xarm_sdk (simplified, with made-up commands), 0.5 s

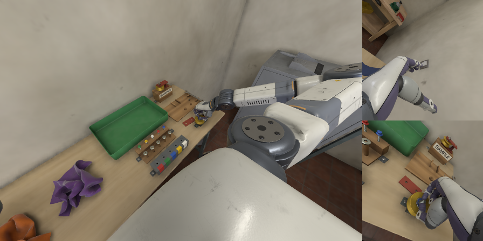R 335 -473 47, 0 0 -100, 100 0 0, 1, tips 17 35 105, 18 59 106, 7 44 65, -10 41 59, -21 41 53. L 469 480 591, 98 19 9, 16 -94 29, 96, tips 15 12 123, 21 -106 124, 4 -106 125, -13 -107 122, -28 -104 102. Base. Head -47 51. Camera 103 -57 592, 43 -47 -77, -73 -68 0
right.set_servo_cartesian([335.4, -473.3, 47.1, -179.9, -0.1, 89.7])
right.set_gripper_position(12)
right.move_thumb(17.2, 34.9, 105.1)
right.move_index(18.5, 58.7, 106.3)
right.move_middle(6.6, 43.8, 65.4)
right.move_ring(-9.8, 40.9, 58.5)
right.move_little(-21.5, 40.6, 52.7)
left.set_servo_cartesian([468.8, 479.7, 591.2, 72.7, -72.3, 117.6])
left.set_gripper_position(850)
left.move_thumb(15.0, 12.0, 123.1)
left.move_index(21.1, -105.7, 124.2)
left.move_middle(4.0, -106.3, 125.3)
left.move_ring(-12.5, -106.9, 121.6)
left.move_little(-28.1, -104.4, 102.2)
base.move(0.0, 0.0, 0.0)
head.move(-47.2, 50.7)

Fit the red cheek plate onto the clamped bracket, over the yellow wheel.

right.set_servo_cartesian([335.3, -472.9, 65.9, -179.9, 0.1, 89.8])
right.set_gripper_position(250)
right.move_thumb(14.7, 16.9, 106.8)
right.move_index(16.2, 77.2, 107.8)
right.move_middle(6.6, 43.6, 74.6)
right.move_ring(-9.7, 40.0, 64.1)
right.move_little(-21.3, 39.7, 58.5)
left.set_servo_cartesian([467.9, 480.3, 591.7, 72.6, -72.2, 117.7])
base.move(0.0, -0.1, 0.0)
